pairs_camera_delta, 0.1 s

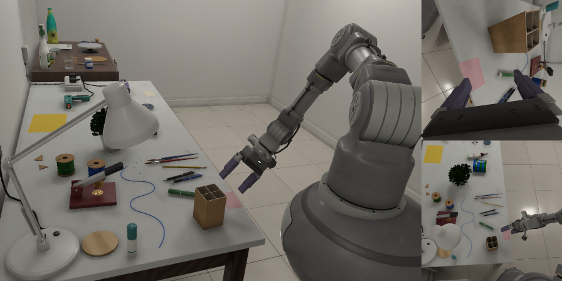R 74 137 1150, -68 73 8, -63 -52 -57, 94. Camera 1438, 9 -90 -43

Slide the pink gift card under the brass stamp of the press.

position x=-10 y=+6 z=+0 rotation rx=+0.1 ry=+0.0 rz=+0.0
